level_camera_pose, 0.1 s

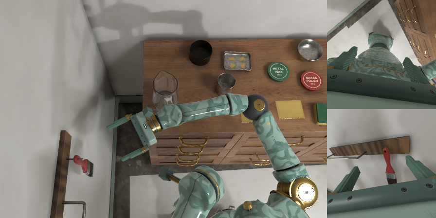R -156 988 278, -89 6 -44, -44 1 90, 110. L 76 835 80, 0 100 0, 70 0 72, 110. Camera 1302, 0 93 37, 100 0 0
R461747320411506456456501590110 L519709270500600500570500572110

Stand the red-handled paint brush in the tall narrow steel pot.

R460748319410506457457501590110
